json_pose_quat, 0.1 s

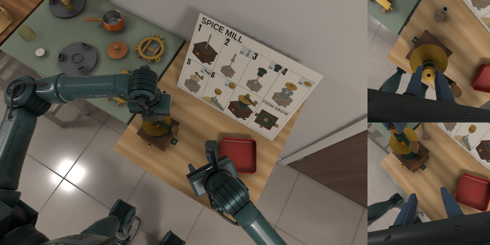R 429 -83 211, 27 42 -87, 85 -53 1, 46. L 485 111 189, 0 0 -100, 44 -90 0, 25. Base. Camera 304 -106 927, 27 17 -95, 52 -86 0
{"right": {"position": [0.429, -0.083, 0.211], "rotation": [0.123, -0.844, -0.470, -0.228], "gripper": 0.046}, "left": {"position": [0.485, 0.111, 0.189], "rotation": [0.002, 0.974, 0.225, -0.002], "gripper": 0.025}, "base": [0.000, 0.000, 0.000]}

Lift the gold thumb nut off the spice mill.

{"right": {"position": [0.429, -0.084, 0.211]}, "left": {"position": [0.485, 0.112, 0.197], "gripper": 0.015}}
